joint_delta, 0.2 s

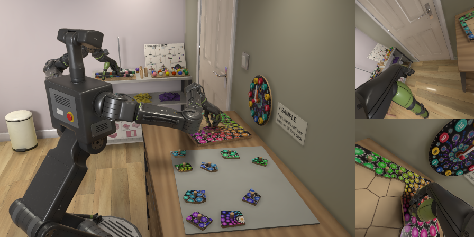R joints 70 49 -66 91 40 -96 83, 571 -349 51, 0 0 -100, 65 -76 0, 5, tips 16 37 124, 23 53 125, 6 60 125, -10 42 59, -22 41 54. L joints 89 67 -52 125 79 -99 53, 413 269 234, 0 0 -100, -100 0 0, 96, tips 15 12 123, 21 -106 124, 4 -106 125, -13 -107 122, -28 -104 102. Torso joints 365. Base. Camera -719 -1185 748, 70 59 -40, 64 -77 0

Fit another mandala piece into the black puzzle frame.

R501487500486494482522495t500503499i500500500m500496498r500500500l500500501 B500500500
